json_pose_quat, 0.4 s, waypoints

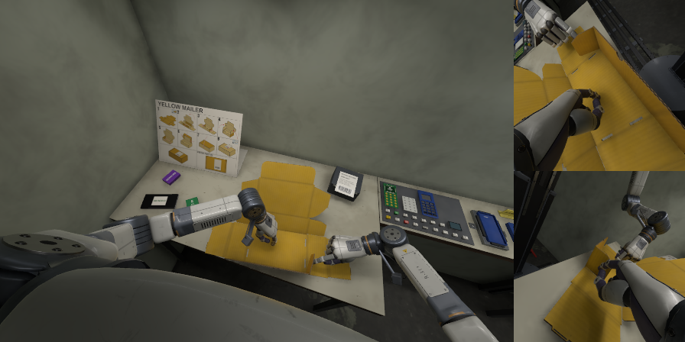R 381 -162 884, -10 32 -94, -30 89 33, 0, tips 33 78 95, 30 108 122, 5 40 64, -10 37 58, -22 38 55. L 379 100 895, -6 36 -93, -14 92 36, 0, tips 32 -78 95, 29 -109 121, 5 -40 64, -10 -38 58, -22 -38 54. Head 18 52. Camera 121 23 1641, 58 19 -79, 31 -95 0
{"right": {"position": [0.381, -0.162, 0.884], "rotation": [0.025, 0.158, -0.973, -0.168], "gripper": 0.000, "thumb": [0.033, 0.078, 0.095], "index": [0.030, 0.108, 0.122], "middle": [0.005, 0.040, 0.064], "ring": [-0.010, 0.037, 0.058], "little": [-0.022, 0.038, 0.055]}, "left": {"position": [0.379, 0.100, 0.895], "rotation": [0.016, 0.077, -0.980, -0.183], "gripper": 0.000, "thumb": [0.032, -0.078, 0.095], "index": [0.029, -0.109, 0.121], "middle": [0.005, -0.040, 0.064], "ring": [-0.010, -0.038, 0.058], "little": [-0.022, -0.038, 0.054]}, "head": [0.315, 0.909]}

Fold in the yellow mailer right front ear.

{"right": {"position": [0.372, -0.116, 0.891], "rotation": [0.017, 0.156, -0.983, -0.093], "thumb": [0.033, 0.078, 0.094], "index": [0.028, 0.110, 0.121], "middle": [0.005, 0.040, 0.065], "ring": [-0.010, 0.037, 0.059], "little": [-0.022, 0.037, 0.055]}, "left": {"position": [0.377, 0.104, 0.889], "rotation": [0.018, 0.074, -0.977, -0.199], "index": [0.030, -0.107, 0.122]}}
